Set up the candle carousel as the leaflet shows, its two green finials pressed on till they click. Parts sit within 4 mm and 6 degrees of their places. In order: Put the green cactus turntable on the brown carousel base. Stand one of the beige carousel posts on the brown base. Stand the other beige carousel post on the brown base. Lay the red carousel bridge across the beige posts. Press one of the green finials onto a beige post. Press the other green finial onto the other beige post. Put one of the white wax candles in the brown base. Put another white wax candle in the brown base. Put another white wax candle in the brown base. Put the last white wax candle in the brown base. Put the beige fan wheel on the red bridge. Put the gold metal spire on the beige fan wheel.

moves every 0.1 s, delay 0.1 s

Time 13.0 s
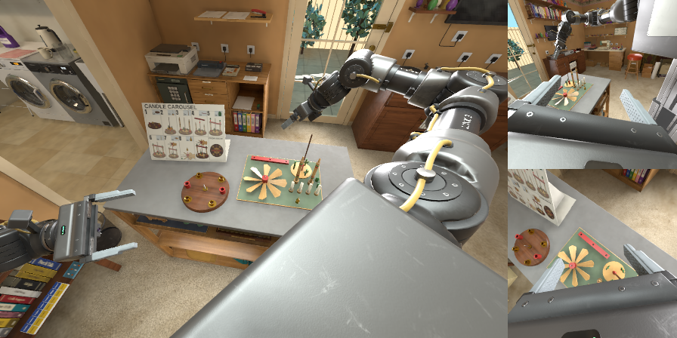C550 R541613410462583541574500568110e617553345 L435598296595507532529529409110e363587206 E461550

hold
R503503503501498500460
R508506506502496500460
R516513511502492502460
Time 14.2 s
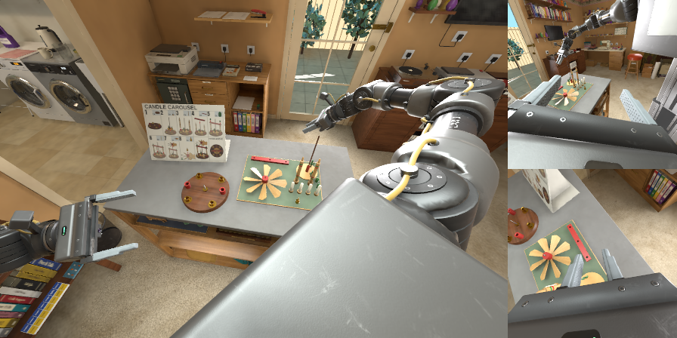C550 R562635424442575531547500588036e617556344 L435598296595507532529529408110e363587206 E461550

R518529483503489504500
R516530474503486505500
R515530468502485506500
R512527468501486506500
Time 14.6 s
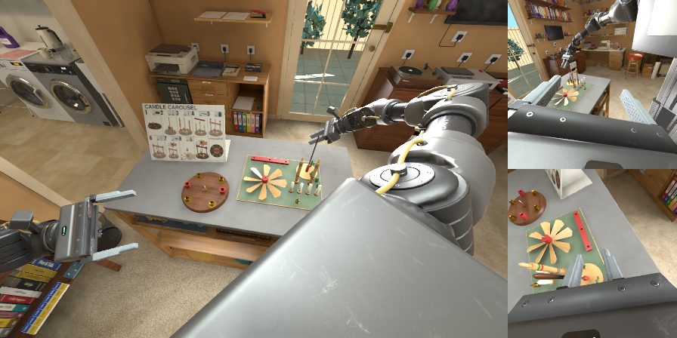C550 R570648415431569521529500596036e616561344 L435598296595507532529529409110e363587206 E461550

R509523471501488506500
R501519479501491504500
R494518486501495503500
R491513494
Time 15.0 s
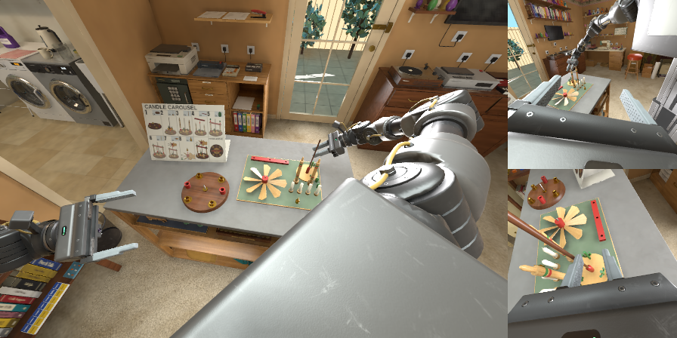C550 R572656407425565513516500599036e615565345 L435598296595507532528529409110e363587206 E461550

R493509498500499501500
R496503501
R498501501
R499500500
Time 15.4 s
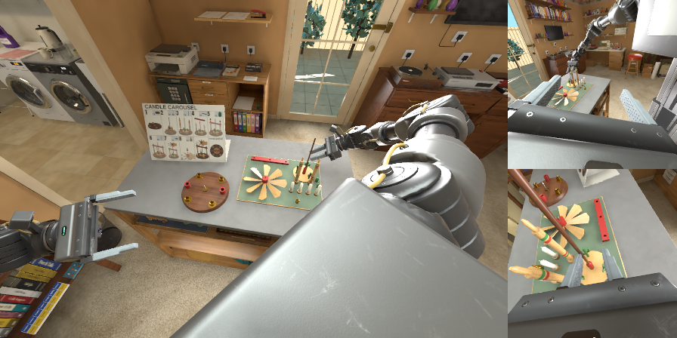C550 R570659406424564512515500599036e614568346 L435598296595507532529529408110e363587206 E461550

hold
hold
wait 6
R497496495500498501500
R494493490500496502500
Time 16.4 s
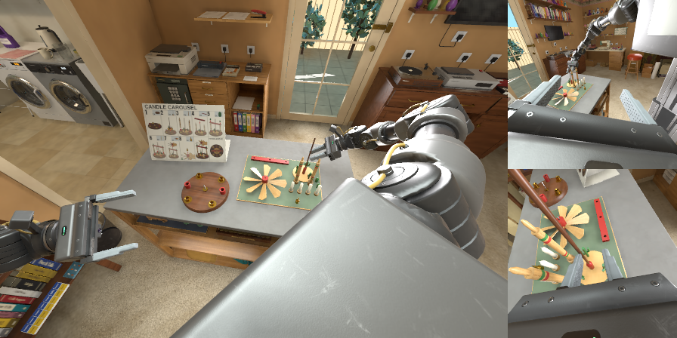C550 R569659406424564512515500599036e614568346 L435598296595507532528529408110e363587206 E461550

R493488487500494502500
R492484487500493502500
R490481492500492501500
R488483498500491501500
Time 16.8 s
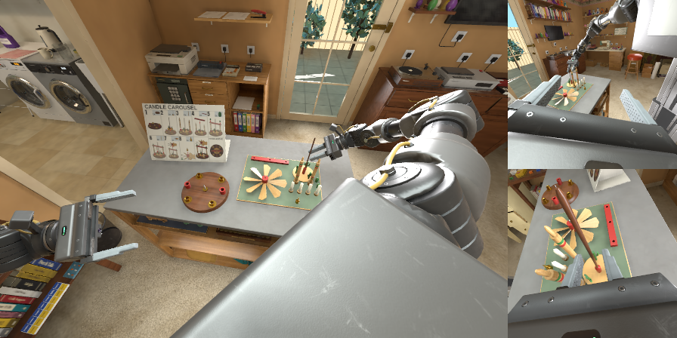C550 R566654401421562505507500600036e615565345 L435598296595507532528529408110e363587206 E461550

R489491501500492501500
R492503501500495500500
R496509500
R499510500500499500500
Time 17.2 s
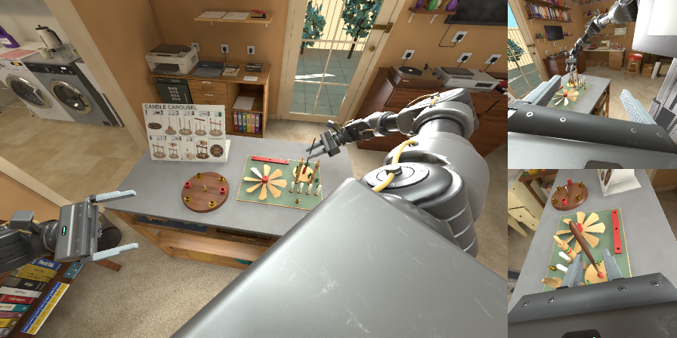C550 R563652401421561498498500600036e614564346 L435598296595507532529529408110e363587206 E461550

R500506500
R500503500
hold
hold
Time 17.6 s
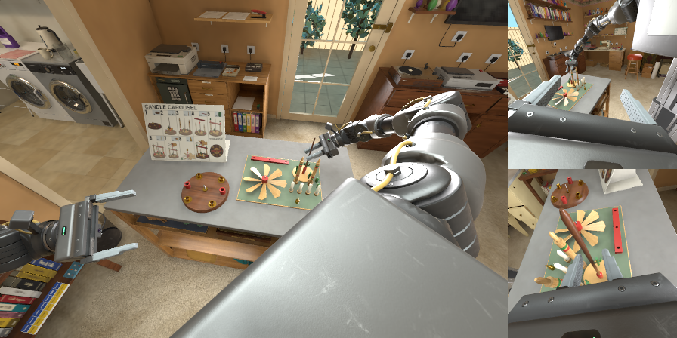C550 R562654401421561498497500600036e613566347 L435598296595507532529529408110e363587206 E461550

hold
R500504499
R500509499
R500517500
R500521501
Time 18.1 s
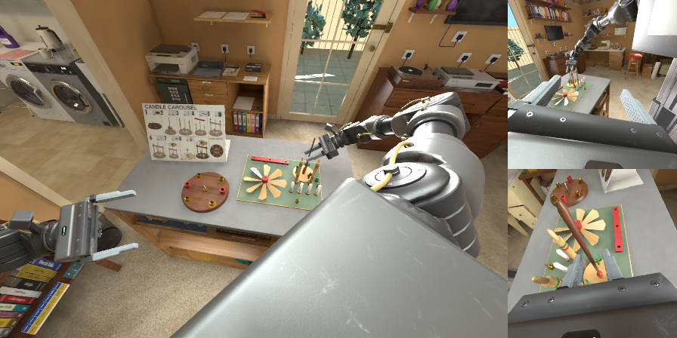C550 R563656401421561498497500600036e612567347 L435598296595507532529529409110e363587206 E461550

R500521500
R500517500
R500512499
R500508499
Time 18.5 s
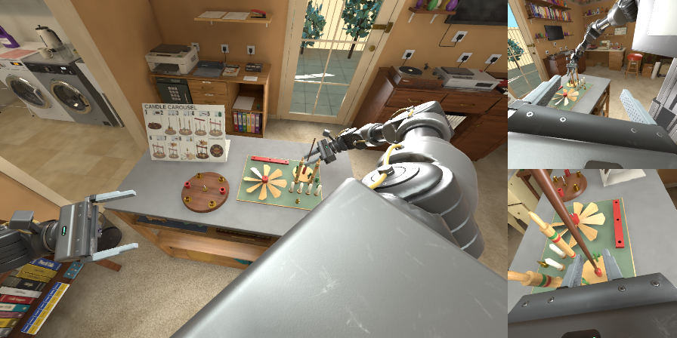C550 R562664401421561498497500600036e608575348 L435598296595507532529529408110e363587206 E461550

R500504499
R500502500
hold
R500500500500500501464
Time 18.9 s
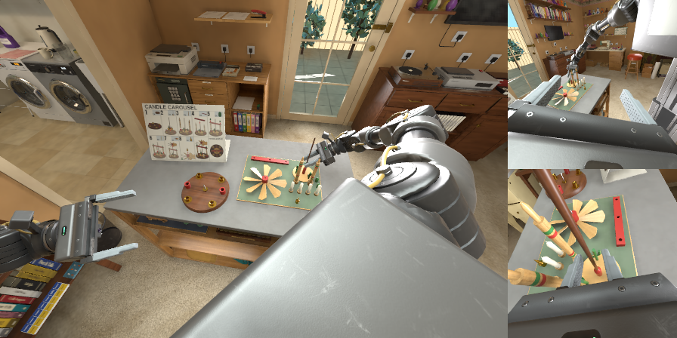C550 R563666401421561498497500600036e608576348 L435598296595507532529529409110e363587206 E461550

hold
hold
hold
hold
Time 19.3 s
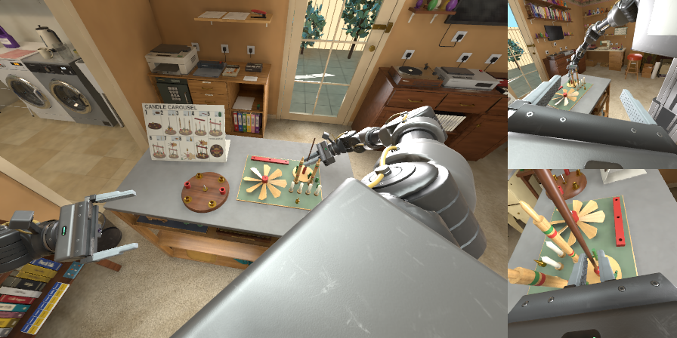C550 R563666401420560498497500600006e608577348 L435598296595507532528529408110e363587206 E461550

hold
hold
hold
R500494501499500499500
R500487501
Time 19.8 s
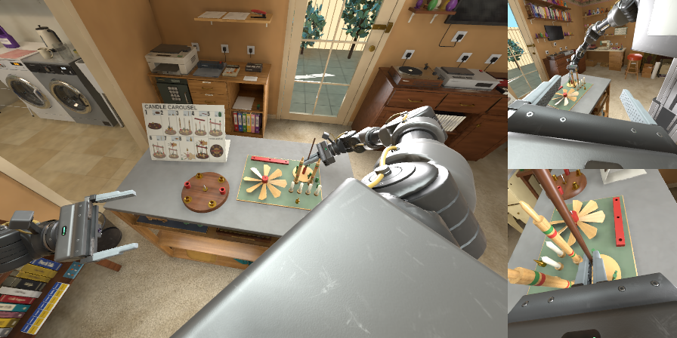C550 R563666401420561498497500600005e608577348 L435598296595507532528529408110e363587206 E461550

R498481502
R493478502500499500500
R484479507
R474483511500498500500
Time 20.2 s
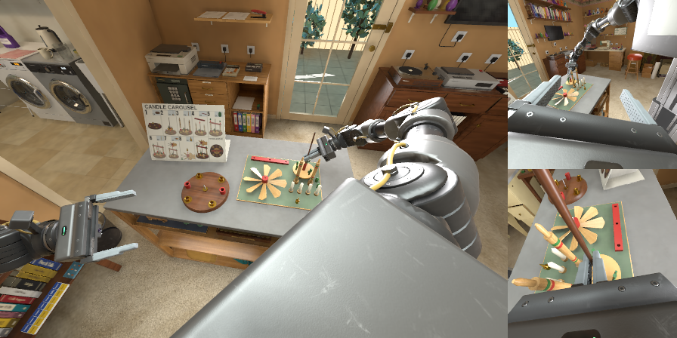C550 R561659402421561497497500600005e610571349 L435598296595507532528529409110e363587206 E461550

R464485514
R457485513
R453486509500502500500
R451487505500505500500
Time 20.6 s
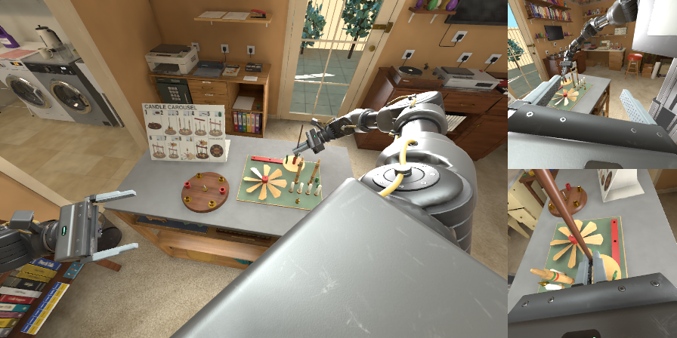C550 R546653407421561496495501600005e606569352 L435598296595507532529528408110e363587206 E461550

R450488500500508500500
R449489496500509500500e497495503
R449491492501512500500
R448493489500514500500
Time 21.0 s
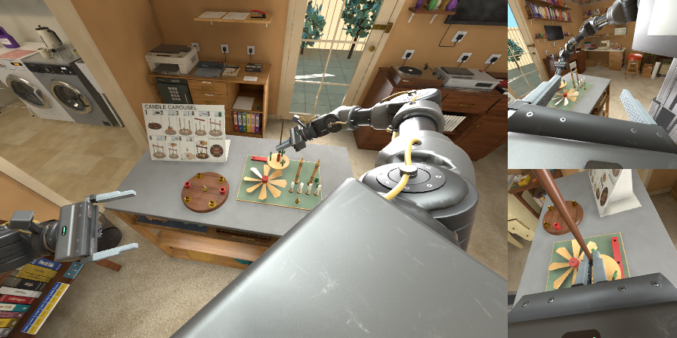C550 R523648406421562507509500600005e604567354 L435598296595507532528529409110e363587206 E461550

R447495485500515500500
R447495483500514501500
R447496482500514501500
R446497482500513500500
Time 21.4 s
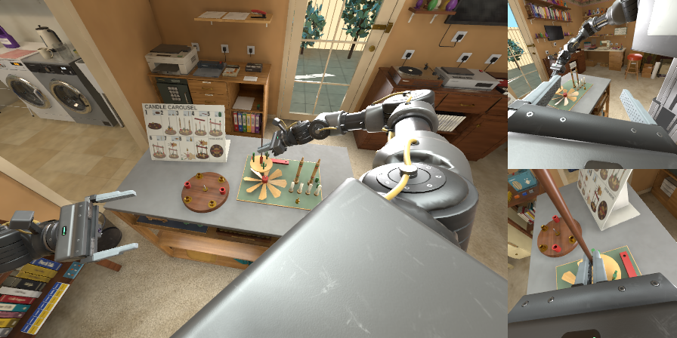C550 R501646400424561522528501596005e600570356 L435598296595507532528529408110e363587206 E461550

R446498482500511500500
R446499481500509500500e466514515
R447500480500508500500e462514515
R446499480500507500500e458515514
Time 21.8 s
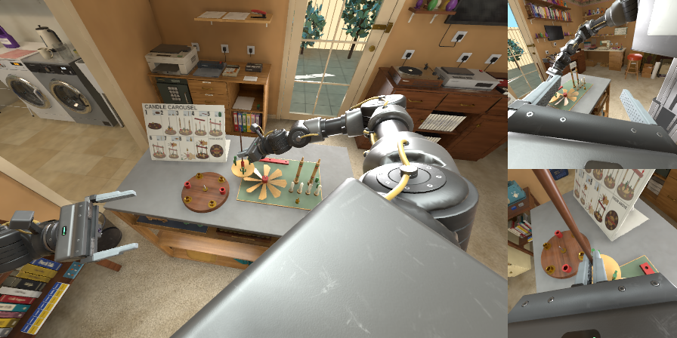C550 R483646393427561531540501592005e591574360 L435598296595507532528529408110e363587206 E461550

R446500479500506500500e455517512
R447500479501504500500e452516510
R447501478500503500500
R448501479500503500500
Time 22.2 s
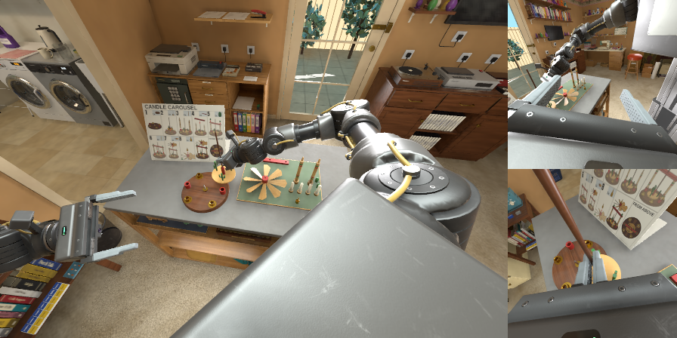C550 R461646384430561537547500588005e573581365 L435599296595507532528529408110e363587206 E461550

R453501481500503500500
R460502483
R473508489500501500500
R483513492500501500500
